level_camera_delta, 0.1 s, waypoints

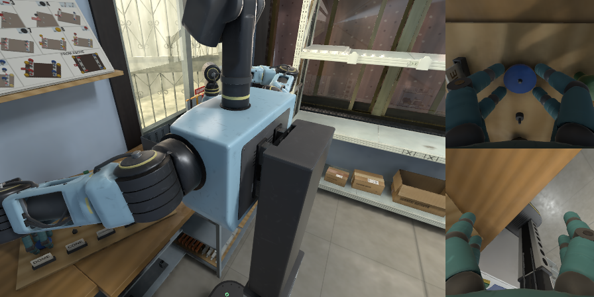R -44 405 875, 0 100 0, 98 0 21, 112, tips 19 -66 131, 19 66 131, -19 66 131, -19 -66 131. L -602 649 463, 0 100 0, -58 0 82, 39, tips 19 27 132, 19 -28 131, -19 -27 131, -19 27 131. Base. Camera 676, 0 52 86, 100 0 0

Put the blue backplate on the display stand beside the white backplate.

R499500500500501500500i500500500m500500500r500500500 L501500501500499500488t500493499i500505500m500505500r500496500 B500501500
